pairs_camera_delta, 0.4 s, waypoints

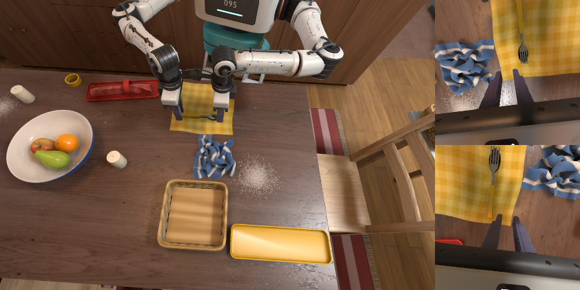R -146 -120 775, -2 43 90, -5 90 -43, 25. L 11 -112 771, -2 43 90, 6 -90 43, 26. Base. Camera 754, 2 -43 -90

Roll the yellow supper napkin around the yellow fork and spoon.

R: position x=+0 y=+39 z=+79 rotation rx=+0.1 ry=+0.1 rz=+0.0 | L: position x=-6 y=+44 z=+80 | base forward=+0 left=+0 turn_left=+0.0
